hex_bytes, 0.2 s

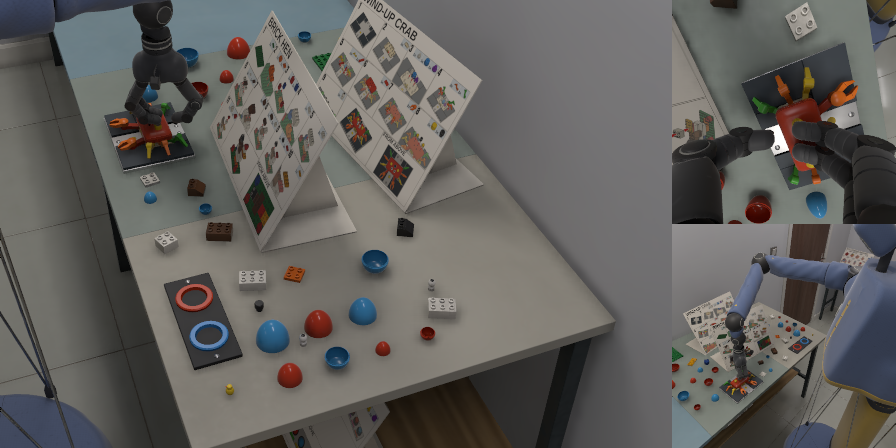R -348 1149 1644, 0 100 0, -100 0 4, 20, tips 0 -23 159, 15 18 156, -15 21 160. Base. Camera 1999, 1 66 75, 100 -1 0

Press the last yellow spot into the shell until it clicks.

8037E46AF800800800D60800800800800823821800800800800800800
